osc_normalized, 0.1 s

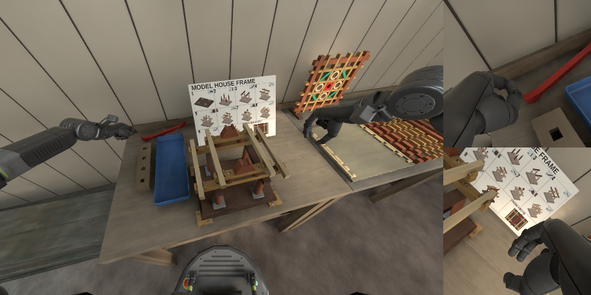R 432 -289 1023, 0 0 -100, 90 43 0, 23, tips 15 28 125, 24 66 126, 6 66 126, -10 40 66, -21 39 59. L 593 419 844, 8 -33 -94, -97 -25 0, 0, tips 34 -82 87, 21 -108 124, 6 -37 69, -10 -40 66, -21 -39 59. Base. Head 0 45. Camera 105 0 1350, 66 0 -75, 0 -100 0

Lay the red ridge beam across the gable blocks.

[0.000, 0.000, 0.000, 0.000, 0.000, 0.000, 0.51, 0.000, 0.000, 0.000, 0.000, 0.000, 0.000, 0.000, 0.000, 0.000, 0.000, 0.000, 0.000, 0.000, 0.000, 0.000, 0.059, -0.050, 0.012, 0.028, 0.015, 0.043, 1.00, -0.061, 0.235, 0.213, 0.020, 0.049, 0.016, -0.006, -0.036, 0.214, 0.000, 0.000, 0.000, 0.000, 0.000, 0.000, 0.000, 0.000, 0.000, 0.000, 0.000]
